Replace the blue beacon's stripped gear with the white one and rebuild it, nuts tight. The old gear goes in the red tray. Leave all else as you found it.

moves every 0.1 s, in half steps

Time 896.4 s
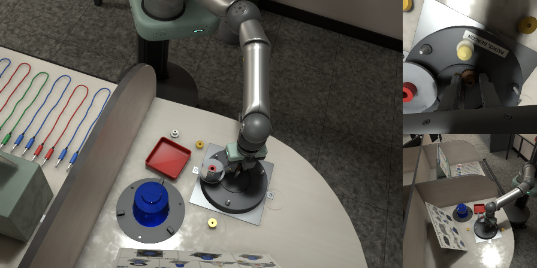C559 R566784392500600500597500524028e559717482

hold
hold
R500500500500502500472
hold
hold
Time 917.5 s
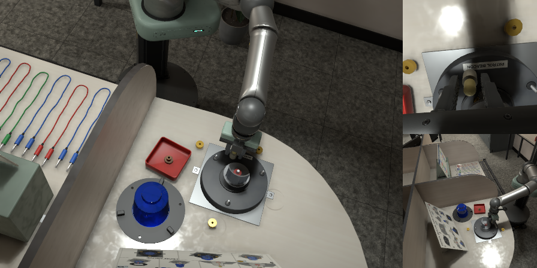C559 R562784404500600500596500471032e569712493

R501512501
hold
hold
hold
R500500500500500500468
hold
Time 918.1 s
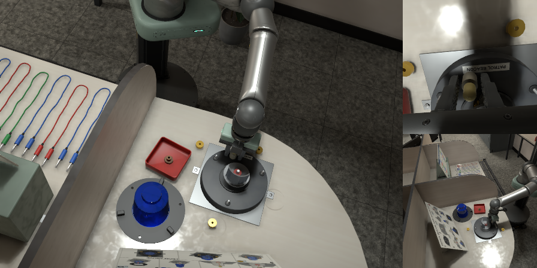C559 R562786404500600500596500471030e569713493

hold
hold
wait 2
R500486497
R500460497
R501434484
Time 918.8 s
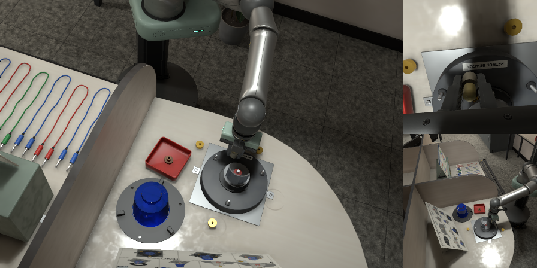C559 R562782404500600500596500471021e569711493

R502420462
R501432439
R503460425
R504492430
R502516456
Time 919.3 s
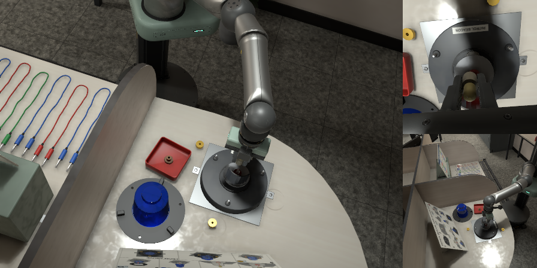C559 R563768388499600500596501471021e552713478

R502522477
R502514491
hold
hold
hold
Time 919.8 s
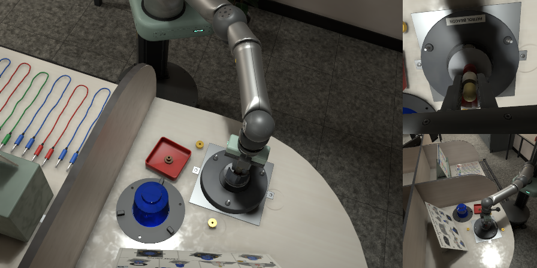C559 R563771385500600500596500471021e548716474

R500512500
R500522500
R500522500e508516500
R500516500
R500518500
